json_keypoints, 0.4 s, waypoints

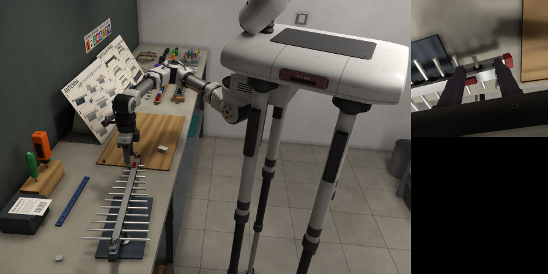R 556 274 135, 0 1 -100, 43 -90 -1, 43. Base. Camera -182 1115 917, 38 -76 -53, -88 -47 4
{"arm": {"points": [555.8, 272.8, 255.3, 542.2, 302.3, 135.5, 569.5, 245.1, 135.1]}, "base": [0.0, 0.0, 0.000]}

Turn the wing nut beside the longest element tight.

{"arm": {"points": [540.3, 242.9, 255.5, 521.2, 269.8, 135.7, 558.9, 218.0, 135.3]}, "base": [-0.1, -0.1, 0.000]}
